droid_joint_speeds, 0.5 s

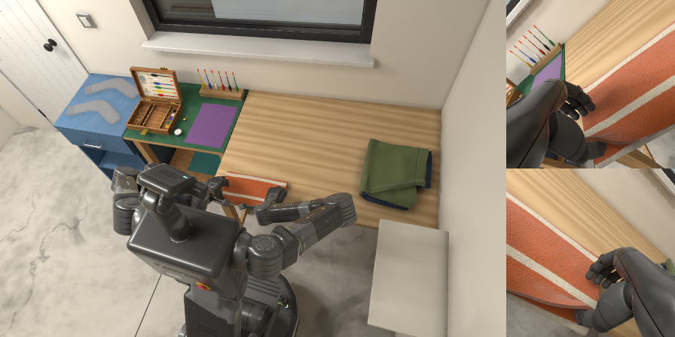R joints 65 31 -118 115 -1 -78 112, 383 -85 32, 21 1 -98, 98 6 21, 46, tips 15 16 124, 21 77 125, 4 77 125, -13 78 122, -28 80 109. L joints 48 46 -101 120 -9 -78 102, 369 153 32, 21 1 -98, -98 -5 -21, 46, tips 15 -17 124, 21 -77 125, 4 -77 125, -12 -78 122, -28 -80 109. Torso joints 387. Base. Camera -249 -433 1401, 47 30 -83, 34 -93 -15

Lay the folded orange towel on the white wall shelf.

[0.00, 0.00, 0.00, 0.00, 0.00, 0.00, 0.00, 0.53, 0.000, 0.000, 0.000, 0.000, 0.000, 0.000, 0.000, 0.000, 0.000, 0.000, 0.000, 0.000, 0.000, 0.000, 0.000, 0.00, 0.00, 0.00, 0.00, 0.00, 0.00, 0.00, 0.53, 0.000, 0.000, 0.000, 0.000, 0.000, 0.000, 0.000, 0.000, 0.000, 0.000, 0.000, 0.000, 0.000, 0.000, 0.000, 0.000, -0.008, 0.000, -0.001]
